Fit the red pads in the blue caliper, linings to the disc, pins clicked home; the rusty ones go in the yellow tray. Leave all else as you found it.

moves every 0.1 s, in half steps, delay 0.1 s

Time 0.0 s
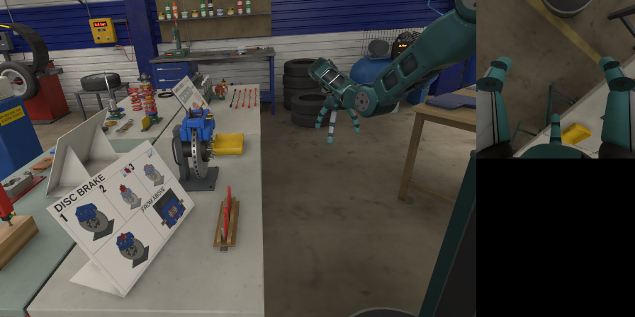C527 R585610508500600500400500495148t500416653i573542653m427542653e590562446

hold
R500504503504502505500t500506500i495497500m505497500
R500514507508506516500t500512500i490494500m510494500
R499522512513514529500t500511500i490494500m510494500
R497526510520524541500t500508500i491495500m509495500
R496522502521532550500t500506500i491495500m509495500
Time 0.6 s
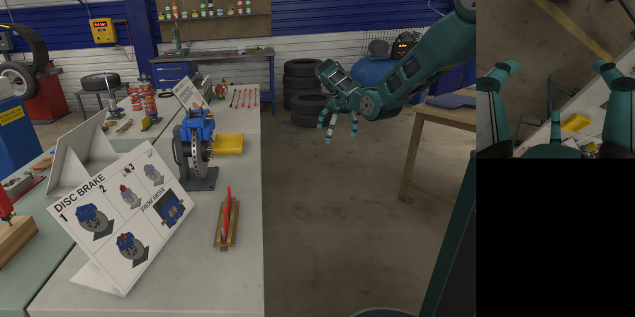C527 R584614511481598511402480504125t500429653i561535653m439535653e596567443

R494514491517538554500t500505500i491495500m509495500
R493502483515542555500t500506500i491495500m509495500
R492494477513546554500t500507500i491495500m509495500
R491490471509546553500t500508500i490494500m510494500
R489486470506546553500t500508500i490494500m510494500
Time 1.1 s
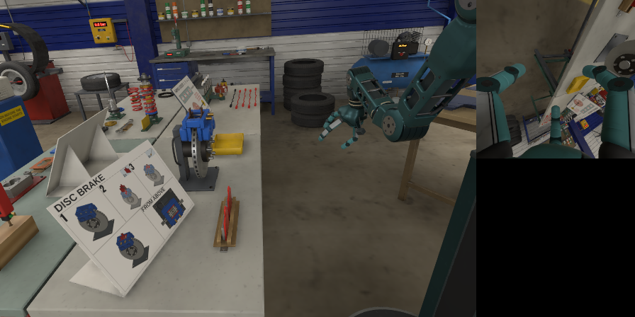C527 R581614507447576538432435533096t500439653i547527653m453527653e607578428

R491482469505546555500t500508500i490494500m510494500
R492480467504546557500t500508500i490494500m510494500
R493476465502544556500t500508500i489494500m511494500
R493474465499544556500t500510500i489494500m511494500
R493472465498544558500t500512500i489494500m511494500
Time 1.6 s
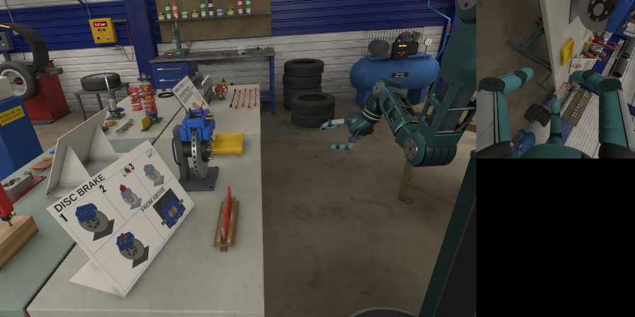C527 R579607499438544565490413549063t500453653i531518653m469518653e612585407

R493470465496544556500t500512500i495497500m505497500
R495468466495542555500t500513499i496497499m504497499
R496466465494542557500t500504499i497498499m503498499
R497464466492540556500t500508497i486492495m514492495
R499464467493536554500t500503500i499500500m501500500
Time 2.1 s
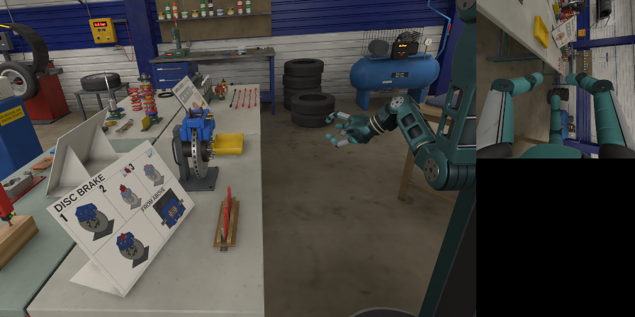C527 R578597490453519586553428545037t500468652i521512651m479512651e611586384

R500470473494530545500t500503501
R501480481494522533500t500502501
R500488490496512519500t500505498i493496497m507496497
Rt500514495i481489491m519489491
Rt500500501i502501501m498501501
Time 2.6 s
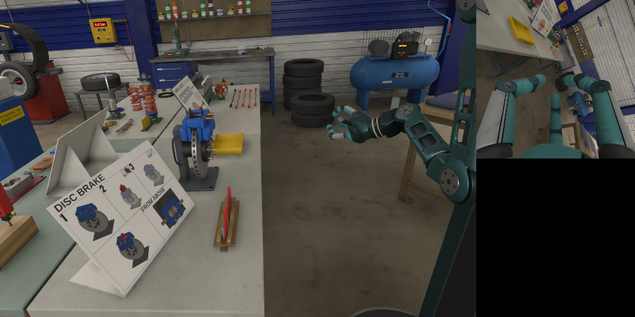C527 R578592486465513593577448536021t500477650i515508649m485508649e611585373

Ri509505504m491505504
hold
B500500501
B500500505
B500500511
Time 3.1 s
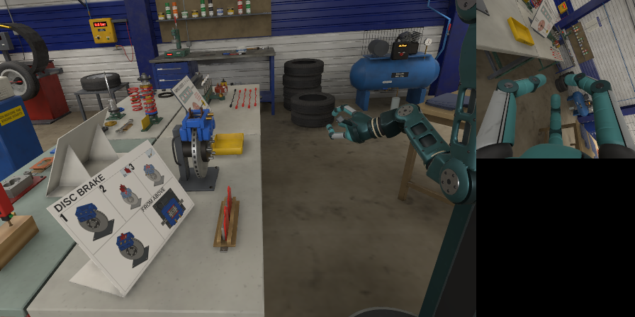C527 R578592486464513593577447537037t500473653i523513653m477513653e611585373

B500500517
B500500522
B500500527
B500500532
B500500537
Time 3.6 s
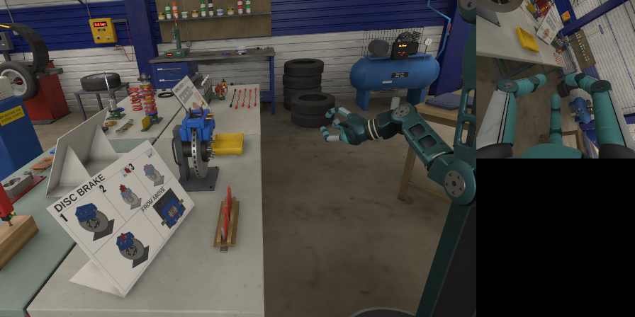C527 R570592481456513589573447543037t500473653i523513653m477513653e613585372

R498500499 B500500542
B500500546
B500500550
B500500555
B500500560
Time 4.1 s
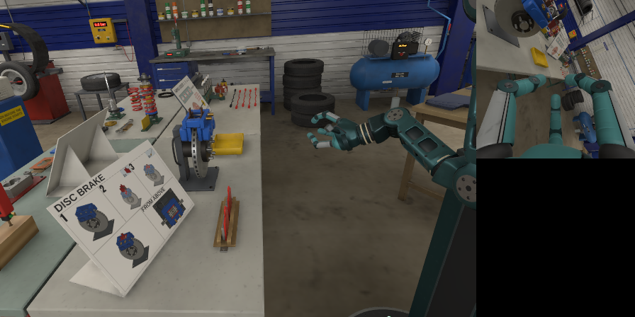C527 R555592468441513580564447556037t500473653i523513653m477513653e617585369

B500500563
B500500566
B500500570
B500500574
B500500576
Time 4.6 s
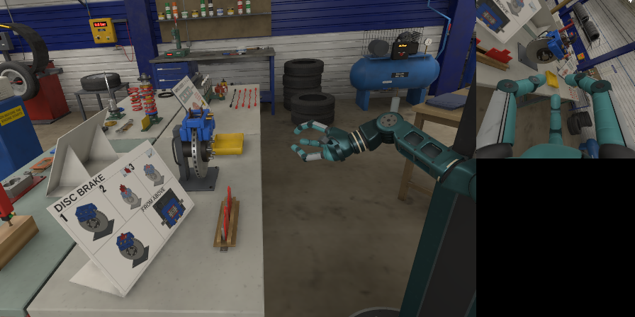C527 R538592446423513562548447570037t500473653i523513653m477513653e623585366

B500500577
B500500580
B500500583
B500500585
B500500585
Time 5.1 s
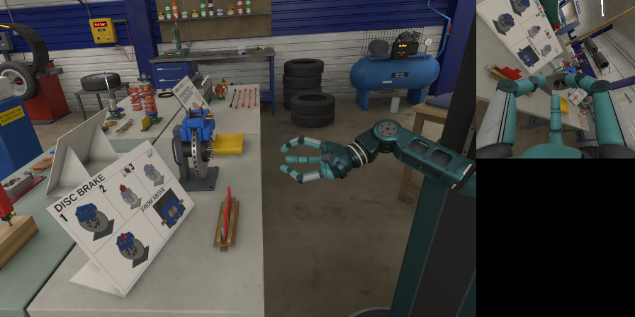C527 R526592416408513536525447581037t500473653i523513653m477513653e631585364

R501500498 B500500586
B500500587
B500500588
B500500588
B500500587
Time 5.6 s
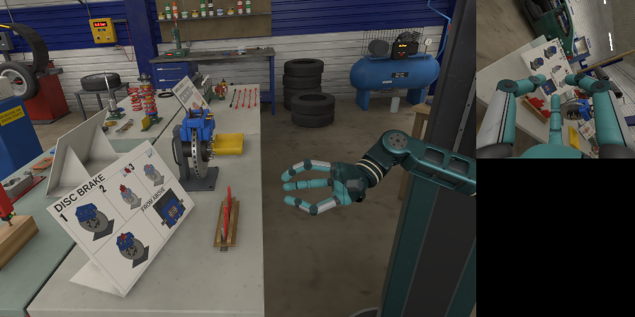C527 R524592380401513504497447585037t500473653i523513653m477513653e640585366

B500500586
B500500585
B500500584
B500500582
B500500580
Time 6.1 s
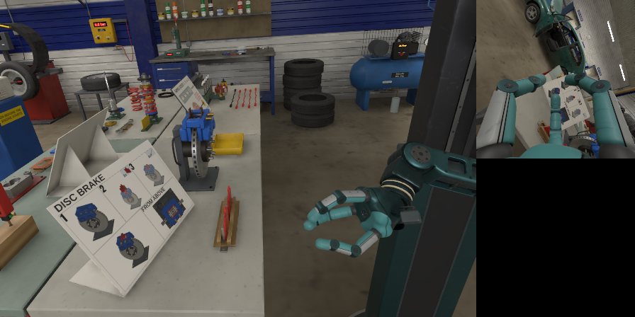C527 R533592347404513473471447580037t500473653i523513653m477513653e648585370

B500500577
B500500575
B500500572
B500500569
B500500565
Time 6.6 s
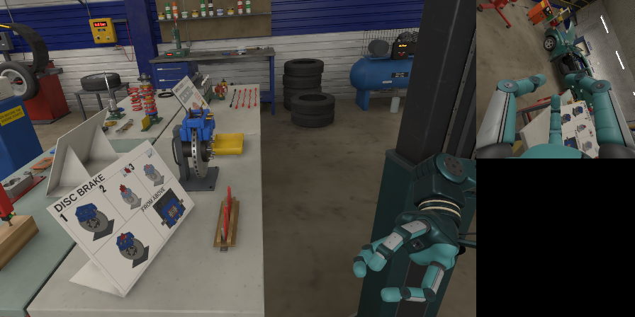C527 R549592322416513448450447569037t500473653i523513653m477513653e653585375

B500500561
B500500557
B500500552
B500500548
B500500544
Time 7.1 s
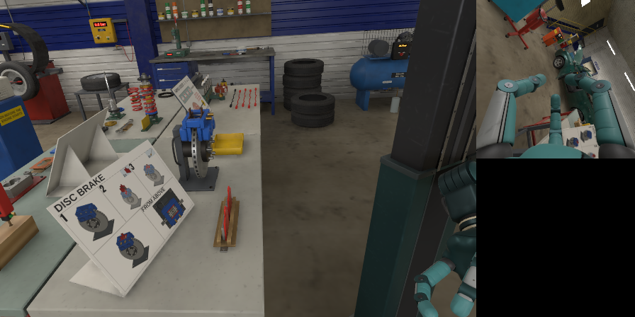C527 R565592306428513432437447557037t500473653i523513653m477513653e656585380

R497500500 B500500539
B500500534
B500500529
B500500524
B500500519
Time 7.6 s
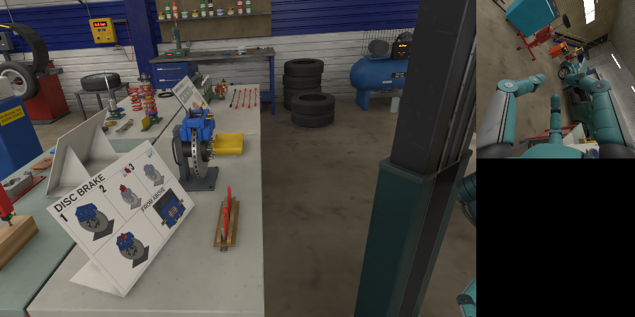C527 R576592298437513423430447548037t500473653i523513653m477513653e657585383

B500500514
B500500508
hold
B496500497
B489500492
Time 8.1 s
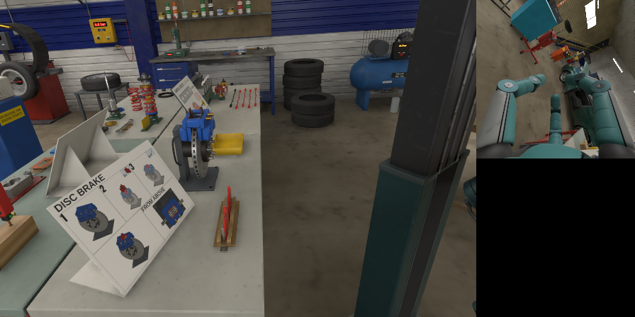C527 R578592297439513422429447547037t500473653i523513653m477513653e657585384

R498498503 B482500486
B475500480
B468501475
B462501470
B456501468
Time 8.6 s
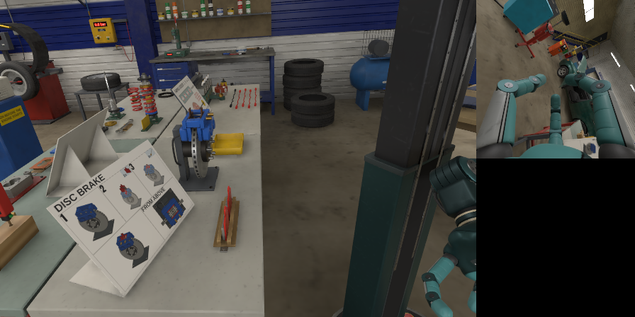C527 R563592314433513427433447552037t500473653i523513653m477513653e648585394

R499500502 B450502464
B445502459
B441502456
B437503453
B434503450
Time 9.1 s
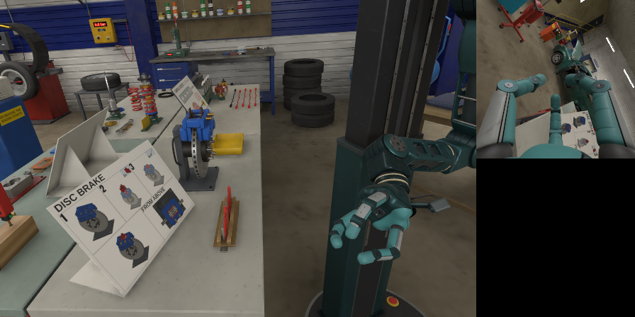C527 R536592352423513438442447562037t500473653i523513653m477513653e633585418

B431503450
B429504448
B428504446
B427504447
B427504448
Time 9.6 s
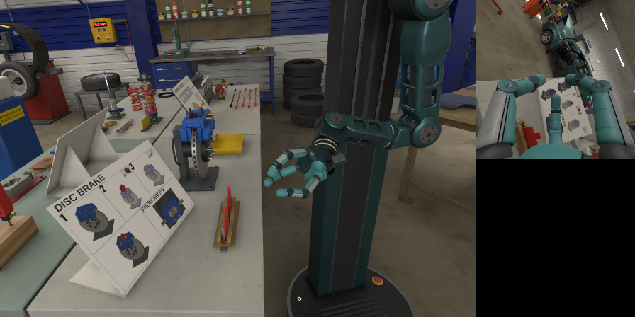C527 R512592406412513455455447572037t500473653i523513653m477513653e620585450

B429504448
B431504450
B433503451
B435503453
B439503455
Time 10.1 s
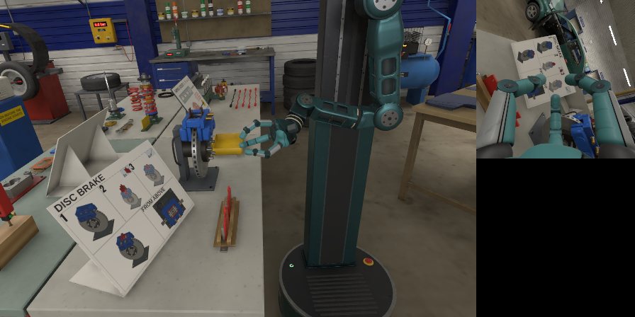C527 R499592461405513472470447579037t500473653i523513653m477513653e614585484

B444503458
B449502463
B453502467
B460502471
B466502476
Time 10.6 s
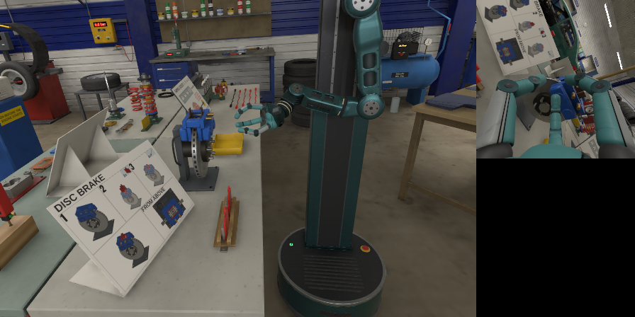C527 R496592503402512486482447583037t500473653i523513653m477513653e613585509

B472501481
B479501487
R501500496 B487501491
B494501495
hold
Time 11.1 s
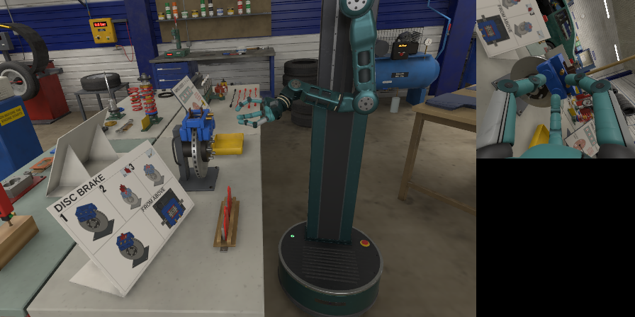C527 R497592517401512491485447584037t500473653i523513653m477513653e614585518

hold
hold
hold
hold
hold
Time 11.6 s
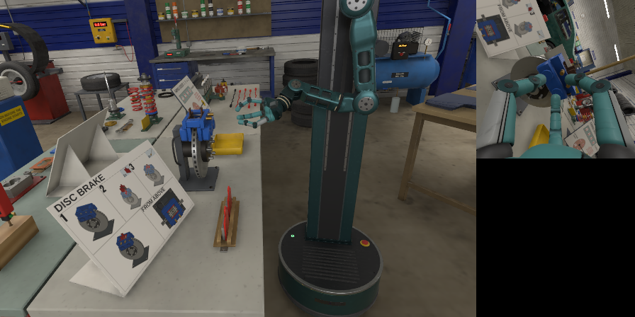C527 R497592517401513491486447584037t500473653i523513653m477513653e614585518

hold
hold
R484500498t500501499i498499499m502499499 B500500500
R466500500t500505499i494496498m506496498
R443500501500498500500t500502500i499499500m501499500
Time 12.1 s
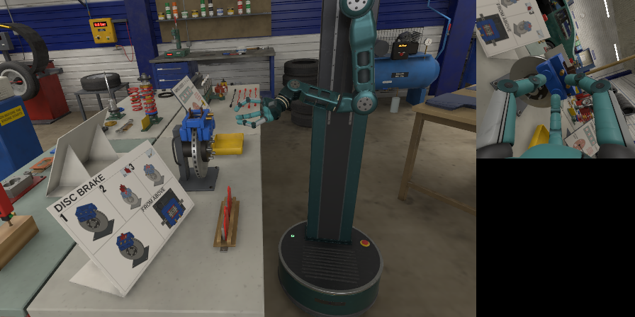C527 R494592517401512491486447584033t500474652i521512652m479512652e611586519

R430500501500496500500t500504499i495497498m505497498
R437500502t500499501i502501501m498501501
R456500500
R478500499
hold
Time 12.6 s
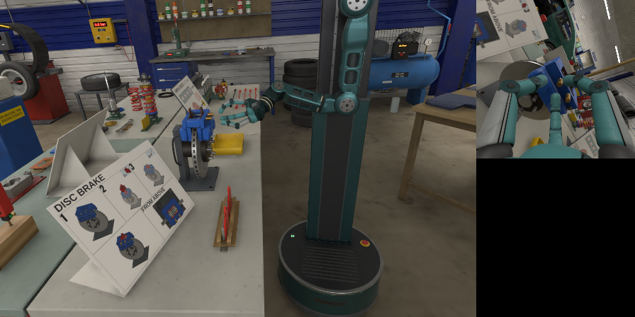C527 R480592517401512489484447584032t500475653i521512652m479512652e598587523

hold
hold
hold
hold
R482504512499502502500t500506500i496498500m504498500
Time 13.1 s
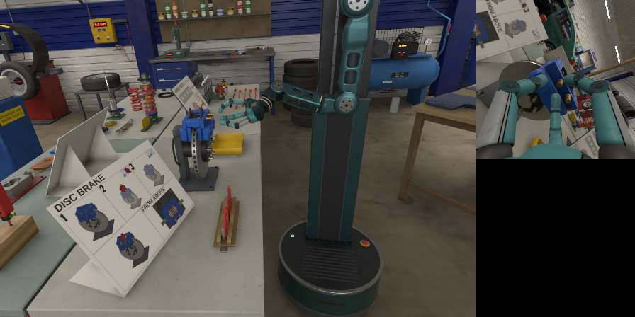C527 R480592517401513489484447583033t500475653i521512652m479512652e598587523

R465508524499506502500
R457508526t500506500i496497500m504497500
R457504518t500506500i496497500m504497500
R464502509t500506500i496497500m504497500
R476500502t500506500i495497500m505497500
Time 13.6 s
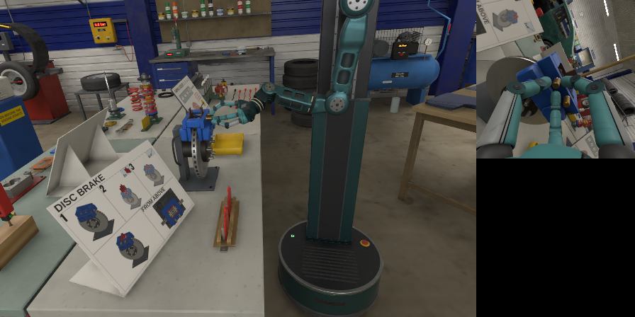C527 R470594522401512492487448584017t500485653i515509653m485509653e588586525

R487502501t500506500i495497500m505497500
R494504501t500501499i495497500m505497500
Ri495497500m500500499
Rt500509496i492495495m509495495
Rt500521489i479488484m522487484
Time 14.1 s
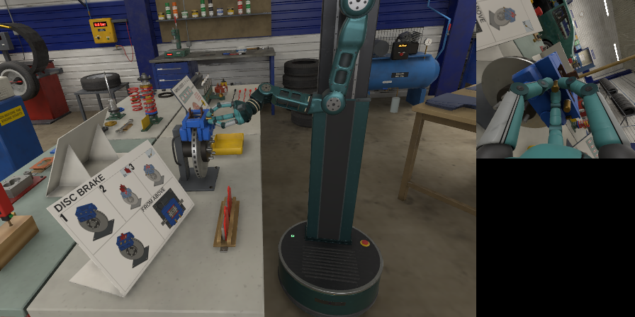C527 R468594522401512492487448584009t500487653i511506653m487507653e587586526

Rt500525486i474485479m527484480
Rt500524486i474485479m528483479
Rt500526483i471483476m531482475
R502500501t500527482i470482474m532481473
R509500501t500529480i467481471m535479470
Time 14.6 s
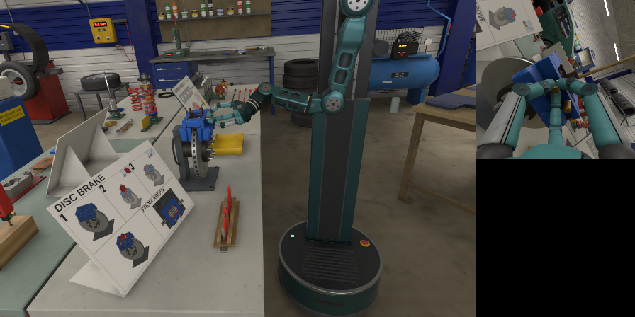C527 R468594522401512492487448584006t500490652i510506652m488507652e586586526

R517500500
R531500498
R547500497m535479469
R556500498
R557500496
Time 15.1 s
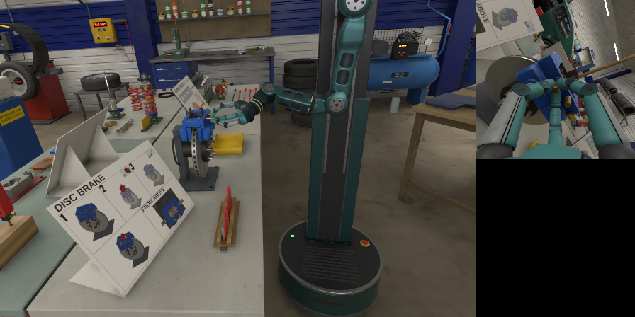C527 R474594522401512492487448584006t500490652i509505652m488507652e592587524

R557500496
R554502497500500503500
R544506497501500506500
R531508498502500511500
R514512498500498517500
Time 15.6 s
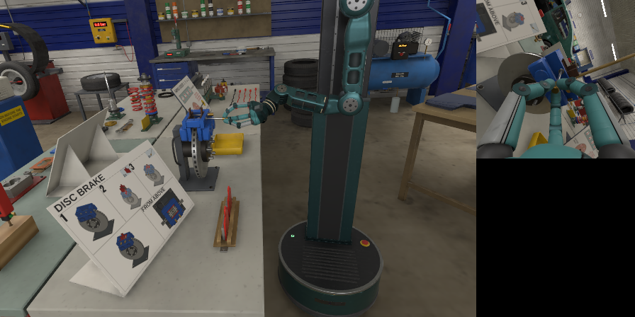C527 R485595521401508492489447584006t500490652i509505652m488507652e603587521

R501520498502498521500
R496522499502500524500
R497520500501500523500
R500512500499500514500
R500510500
